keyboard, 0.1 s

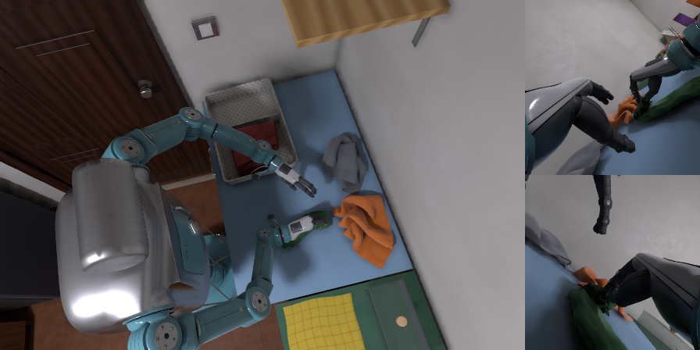R 136 1200 281, 76 62 20, 60 -78 16, 0, tips 14 38 125, 19 52 126, 4 52 126. L 71 1157 393, 52 77 -37, -62 64 46, 90, tips 15 6 124, 21 -99 126, 4 -99 125. Base. Camera 2044, -7 93 37, 100 7 0

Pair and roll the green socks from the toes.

R> a1 r4 L> x1
